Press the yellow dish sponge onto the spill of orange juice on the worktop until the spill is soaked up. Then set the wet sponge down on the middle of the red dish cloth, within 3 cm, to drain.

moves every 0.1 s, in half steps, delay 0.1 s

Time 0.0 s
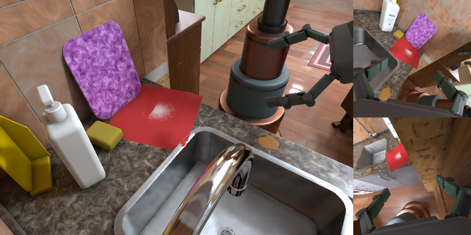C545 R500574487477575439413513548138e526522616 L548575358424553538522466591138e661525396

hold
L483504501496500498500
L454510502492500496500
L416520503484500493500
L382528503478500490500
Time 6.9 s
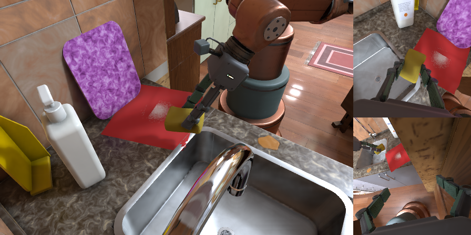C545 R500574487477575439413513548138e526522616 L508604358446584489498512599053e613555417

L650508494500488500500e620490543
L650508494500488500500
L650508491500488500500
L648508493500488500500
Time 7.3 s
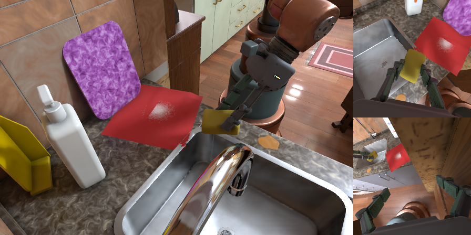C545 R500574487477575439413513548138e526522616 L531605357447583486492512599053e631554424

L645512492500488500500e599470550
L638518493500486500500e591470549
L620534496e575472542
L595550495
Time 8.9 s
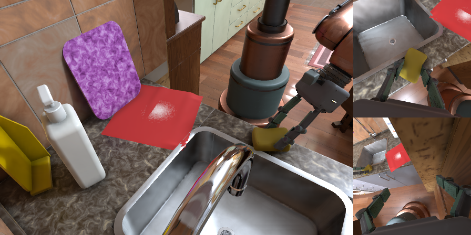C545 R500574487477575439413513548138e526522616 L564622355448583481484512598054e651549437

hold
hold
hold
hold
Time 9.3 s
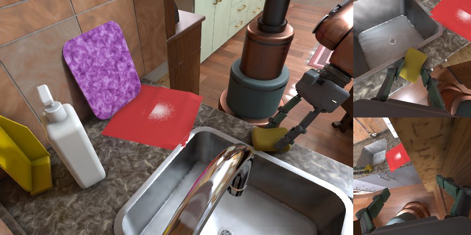C545 R500574487477575439413513548138e526522616 L564622355448583481484512598054e651549437

L498478501
L497450503
L481416508e512492495
L460396515
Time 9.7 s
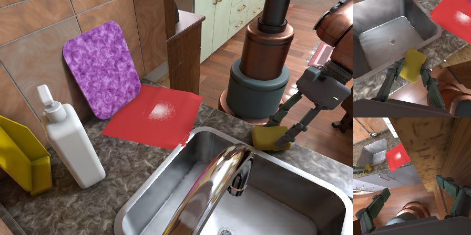C545 R500574487477575439413513548138e526522616 L564619355448583481484512598053e652549437

L428406529500506500500
L400430540500514500500
L378462548500518500500
L367482550500518500500e427528470
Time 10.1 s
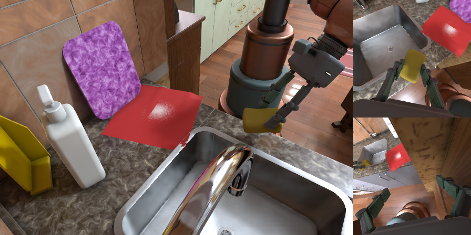C545 R500574487477575439413513548138e526522616 L553605359448583483487512598053e650549436

L364494552500518500500
L363498555500518500500
L363500555500518500500
L363500555501516502500
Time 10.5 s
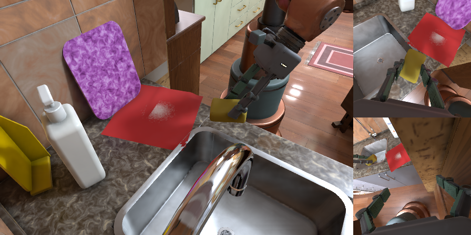C545 R500574487477575439413513548138e526522616 L532604367446584488497512599053e638554431

L362498554501516502500e402520480
L363498555500516500500e401514479
L363498555500516500500
L365500554500516500500
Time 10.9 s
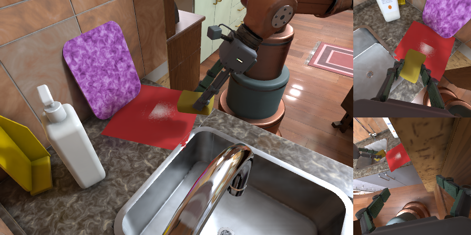C545 R500574487477575439413513548138e526522616 L511604376446584493506512599053e623557429

L371506552500518500500
L378514548500518500500
L400534540500514500500e421498491
L424554530e439498499
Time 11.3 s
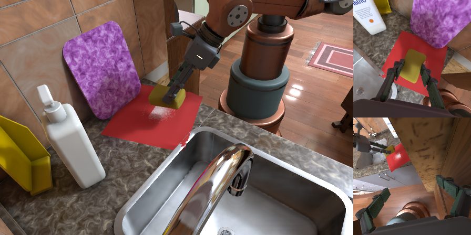C545 R500574487477575439413513548138e526522616 L490605384446584498515512598053e607558426

L456570519e464500504
L479574510e481500508
L493568504e491502508
L498556501e497500505
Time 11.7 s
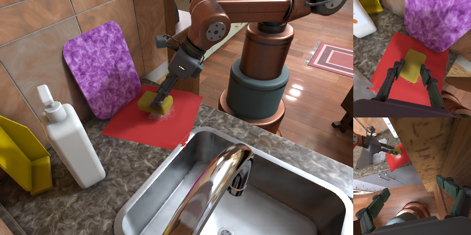C545 R500574487477575439413513548138e526522616 L482615387446584500517511598053e598558426

L500536500
hold
hold
L503502500
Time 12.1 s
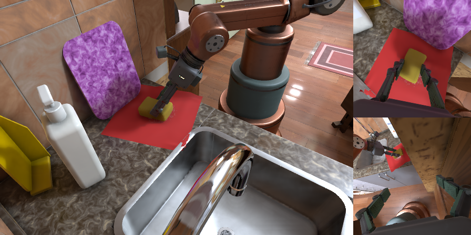C545 R500574487477575439413513548138e526522616 L482621387445584500517512598053e598558427

hold
hold
L500500500500500500522
hold
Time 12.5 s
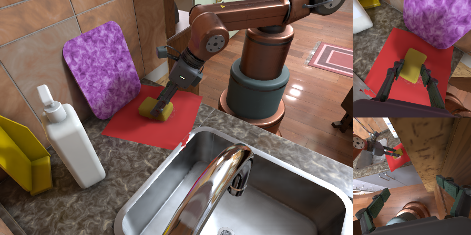C545 R500574487477575439413513548138e526522616 L482621387445584500517512598053e598558427

hold
L500500500
hold
hold
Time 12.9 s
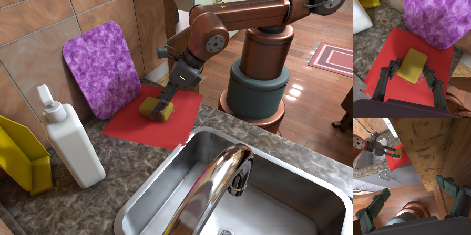C545 R500574487477575439413513548138e526522616 L482621387445584500517512598076e598558427

L507490499500500500506
L518472500
L534448500500500500515
L548424501
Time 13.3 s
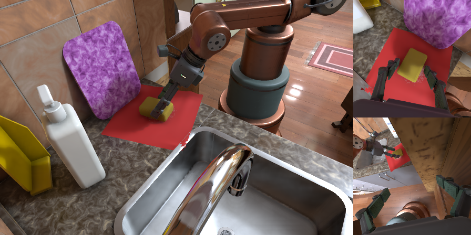C545 R500574487477575439413513548138e526522616 L484619387445584500517512598083e599558427

L559408502500500500515
L567400501e563500497
L567400501500500500509e562498492
L561406501
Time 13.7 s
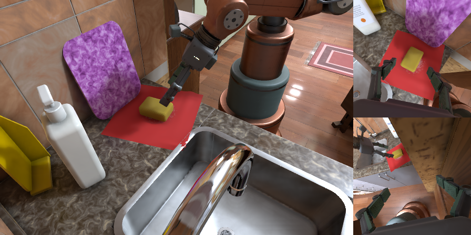C545 R500574487477575438413513548138e526522616 L493606387445584499517512598101e607558428

L548426501
L530454501
hold
hold
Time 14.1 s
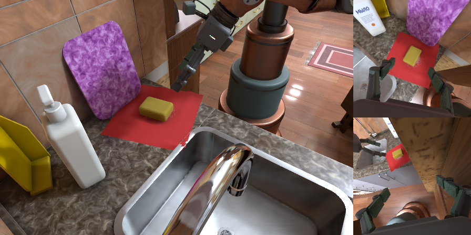C545 R500574487477575439413513548138e526522616 L500595387445583499517512598105e614558427

hold
hold
hold
hold
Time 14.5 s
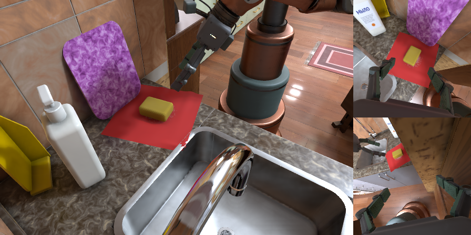C545 R500574487477575439413513548138e526522616 L500594387445584499517512598105e614558427

hold
hold
hold
hold
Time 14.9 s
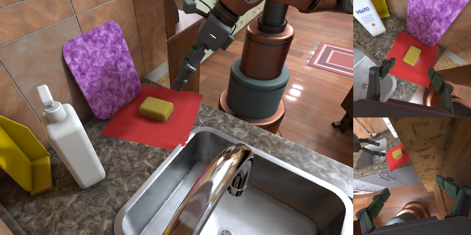C545 R500574487477575439413513548138e526522616 L500594387445584499517512598105e614558427

hold
hold
hold
hold
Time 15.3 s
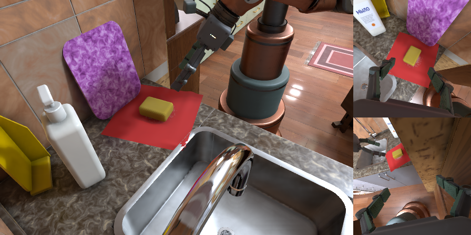C545 R500574487477575439413513548138e526522616 L500594387445584499517512598105e614558427

hold
hold
hold
hold
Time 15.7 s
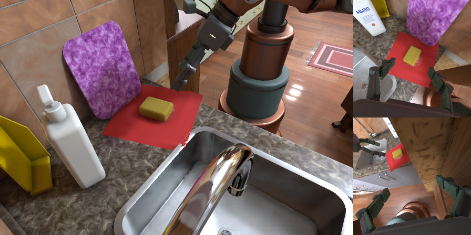C545 R500574487477575439413513548138e526522616 L500594387445584499517512598105e614558427

done
